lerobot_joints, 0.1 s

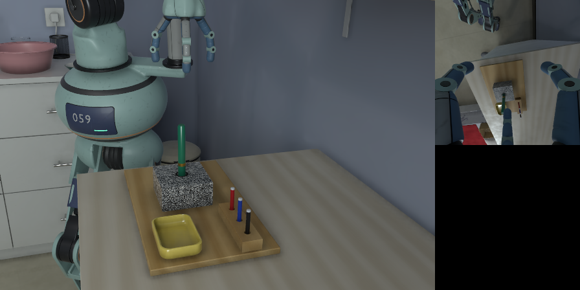R joints -58 5 124 -9 48 -15, 189 308 254, 0 0 -100, 19 98 0, 127, tips 0 -72 147, 62 35 147, -62 35 147. Torso joints 280. Base. Camera 1126 563 446, -91 -17 -38, -19 98 2
{"j1.pos": -58.2, "j2.pos": 4.6, "j3.pos": 123.8, "j4.pos": -8.6, "j5.pos": 48.0, "j6.pos": -15.2, "grip.pos": 89, "thumb_x.pos": 0.0, "thumb_y.pos": -71.6, "thumb_z.pos": 147.0, "index_x.pos": 61.8, "index_y.pos": 35.5, "index_z.pos": 147.2, "middle_x.pos": -61.7, "middle_y.pos": 35.5, "middle_z.pos": 147.2, "t1.pos": 280.4, "forward.pos": 0.0, "left.pos": 0.0, "turn_left.pos": 0.0}

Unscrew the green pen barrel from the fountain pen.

{"j1.pos": -53.9, "j2.pos": 9.0, "j3.pos": 118.7, "j4.pos": -8.1, "j5.pos": 48.2, "j6.pos": 0.1, "grip.pos": 78, "thumb_x.pos": 0.0, "thumb_y.pos": -65.5, "thumb_z.pos": 147.0, "index_x.pos": 52.8, "index_y.pos": 30.4, "index_z.pos": 147.2, "middle_x.pos": -52.7, "middle_y.pos": 30.5, "middle_z.pos": 147.2, "t1.pos": 280.4, "forward.pos": -0.1, "left.pos": -0.1, "turn_left.pos": 0.0}
